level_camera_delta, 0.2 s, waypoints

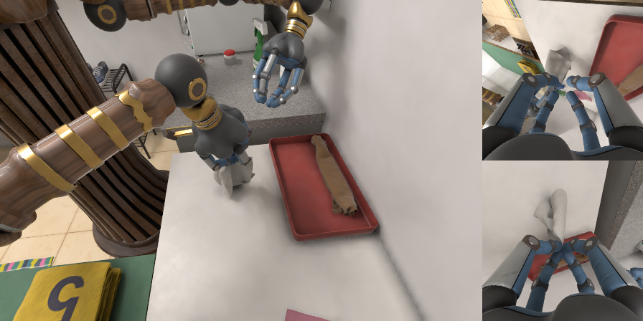R -34 433 416, 24 92 29, 70 -38 61, 5, tips 0 -14 175, 11 1 173, 0 11 173, -6 -2 171. L 58 360 570, -40 74 -54, 45 67 59, 29, tips 0 24 179, 24 0 179, 0 -24 179, -24 0 179. Base. Camera 1419, -4 74 68, 100 5 0

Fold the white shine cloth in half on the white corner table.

R500500500500500500495t500512493i483499489m500485490r512502492 L500500500500500500501t500500500i500500500m500500500r500500500 B500500500
